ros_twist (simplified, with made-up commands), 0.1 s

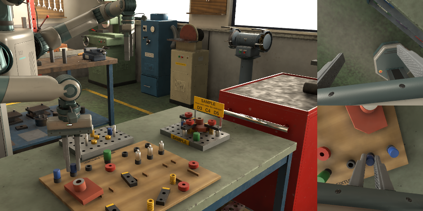R 477 -512 42, 0 0 -100, -96 -27 0, 19. L 556 259 273, 0 0 -100, 0 -100 0, 128. Base. Camera 784 -1407 540, -4 95 -31, 100 5 1

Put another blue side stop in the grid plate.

right_twist: {linear: {x: 0.000, y: 0.001, z: 0.039}, angular: {x: 0.00, y: 0.00, z: 0.00}}
right_gripper: {position: 0.010}
left_twist: {linear: {x: 0.000, y: 0.000, z: 0.000}, angular: {x: 0.00, y: 0.00, z: 0.00}}
left_gripper: {position: 0.128}
cmd_vel: {linear: {x: 0.000, y: 0.000}, angular: {z: 0.00}}
